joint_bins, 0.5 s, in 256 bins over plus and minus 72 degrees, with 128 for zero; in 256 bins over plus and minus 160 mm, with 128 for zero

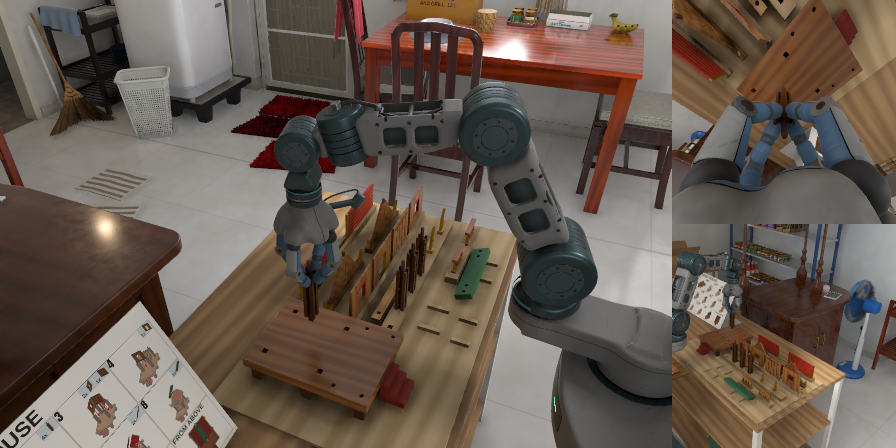R joints 8 -19 22 86 0 73 -75, 629 58 233, -1 0 -100, 7 100 0, 14, tips 0 -16 157, 16 0 157, 0 17 157, -17 0 157. Torso joints 583. Base. Camera 290 747 870, 31 -76 -57, -93 -37 -2

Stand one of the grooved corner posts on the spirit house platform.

114 136 162 85 129 137 133 0 128 128 128 128 128 128 128 128 128 128 128 128 128 128 128 128
